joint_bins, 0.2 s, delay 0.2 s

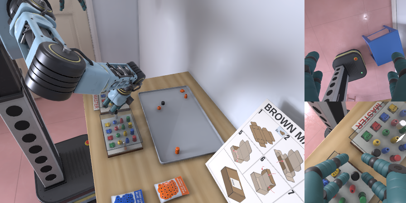R joints 48 90 -84 125 102 -61 -8, 251 -269 74, -26 43 -87, 86 52 0, 19, tips 19 -18 131, 19 17 131, -19 18 131, -19 -18 131. L joints 109 117 -98 125 -92 103 -14, 276 478 247, 0 0 -100, 92 -38 0, 112, tips 19 66 131, 19 -66 131, -19 -66 131, -19 66 131. Torso joints 730. Base. Camera 99 -921 660, 34 68 -65, 90 -45 1

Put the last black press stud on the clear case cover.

133 111 136 106 133 124 145 43 128 128 128 128 128 128 128 128 128 128 128 128 128 128 128 128 128 128 128 255 128 128 128 128 128 128 128 128 128 128 128 128 128 128 128 128
